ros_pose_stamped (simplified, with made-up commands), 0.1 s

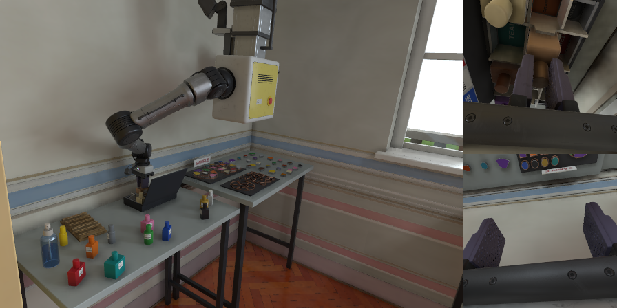R 281 -300 1442, 0 0 -100, 0 100 0, 94. L 378 281 934, 0 -1 -100, 100 -4 0, 17. Base. Camera -643 1210 1476, 48 -84 -26, -85 -52 7
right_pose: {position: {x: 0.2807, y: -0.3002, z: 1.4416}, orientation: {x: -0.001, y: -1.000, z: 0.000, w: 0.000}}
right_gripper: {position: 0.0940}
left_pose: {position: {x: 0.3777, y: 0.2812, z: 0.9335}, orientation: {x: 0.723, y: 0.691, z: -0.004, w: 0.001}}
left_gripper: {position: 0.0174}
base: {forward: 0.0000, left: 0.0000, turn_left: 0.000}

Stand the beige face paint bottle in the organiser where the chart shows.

right_pose: {position: {x: 0.2804, y: -0.2999, z: 1.4416}, orientation: {x: -0.001, y: -1.000, z: 0.000, w: 0.000}}
left_pose: {position: {x: 0.3773, y: 0.2819, z: 0.9125}, orientation: {x: 0.723, y: 0.691, z: -0.003, w: 0.001}}
left_gripper: {position: 0.0010}
base: {forward: -0.0001, left: 0.0000, turn_left: 0.000}
